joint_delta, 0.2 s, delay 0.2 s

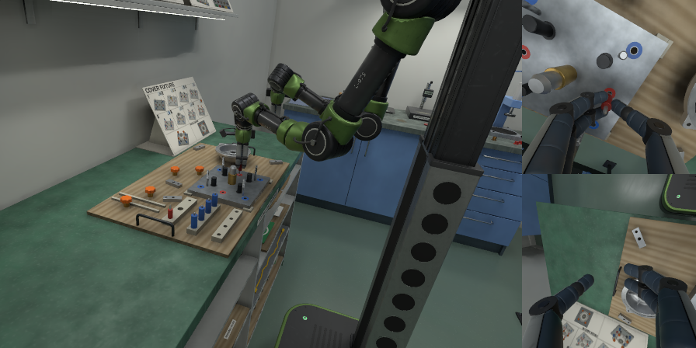R joints -3 -2 117 -58 -93 -117, 468 -339 204, 9 -33 -94, -24 91 -34, 42, tips 0 -30 145, 12 29 147, -12 29 147. L joints -32 16 80 23 -67 140, 509 -89 75, -4 6 -100, 36 -93 -7, 2, tips 0 10 144, 12 -10 146, -12 -7 146. Torso joints 774. Base. Camera 142 983 560, 23 -88 -41, -94 -31 12

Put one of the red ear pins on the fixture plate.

R500500501500500500501t500500500i500501500m500501500 L497510472494504502498t500494498i500507497m500504498 B500500500
